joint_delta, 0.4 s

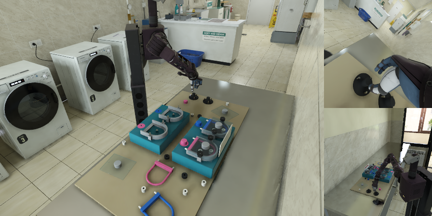R joints 39 108 -78 127 121 -23 -61, 278 -328 82, 0 1 -100, 65 76 1, 36, tips 13 15 104, 20 63 106, 5 64 105, -8 34 56, -18 33 50. Torso joints 737. Base. Camera -43 -1462 691, 7 83 -55, 99 -11 -5

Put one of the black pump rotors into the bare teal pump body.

R496488492490494505490499t500500500i500500500m500500500r500500500l501500500 B500500500
